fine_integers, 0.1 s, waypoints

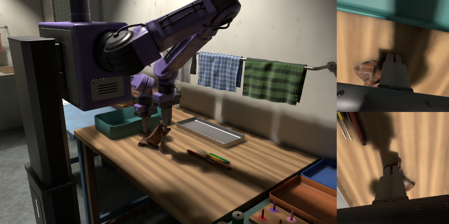R 319 -93 136, 0 0 -100, -100 1 0, 3. L 342 83 45, 1 -2 -100, 100 -1 1, 2. Base. Camera -330 -939 536, 58 75 -32, 79 -62 -1
31883,-9347,13627,22121,-22261,-1,285,34210,8346,4508,22194,21901,-179,235,0,0,0

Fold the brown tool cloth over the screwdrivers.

31956,-9350,13053,22167,-22314,52,384,33729,9385,7606,22277,21996,-58,255,-12,0,2
